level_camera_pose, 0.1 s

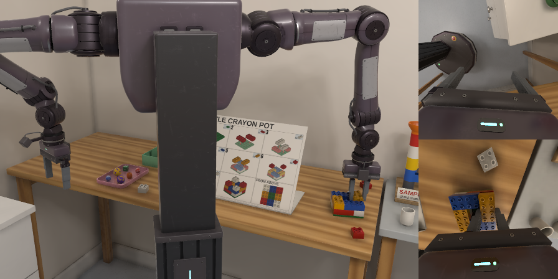R 499 609 1260, 0 100 0, 99 0 -16, 30. L -473 528 1203, 0 100 0, -70 0 71, 110. Base. Camera 663, 0 31 95, 100 -1 0
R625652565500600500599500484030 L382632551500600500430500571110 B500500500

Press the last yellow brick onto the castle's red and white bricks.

R625654565500600500599500484020
